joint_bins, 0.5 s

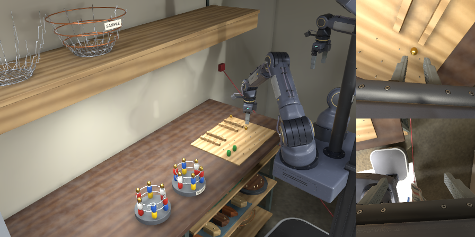R joints -17 -19 -22 103 -27 93 -6, 279 -377 377, 0 0 -100, 0 -100 0, 110. L joints -47 68 -25 76 8 50 57, 499 -84 66, 0 0 -100, 47 -88 0, 30. Torso joints 565. Base. Camera -429 1287 993, 65 -59 -48, -69 -73 -4

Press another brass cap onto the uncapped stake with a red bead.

128 128 128 128 128 128 128 255 130 132 129 128 128 123 127 70 128 128 128 128
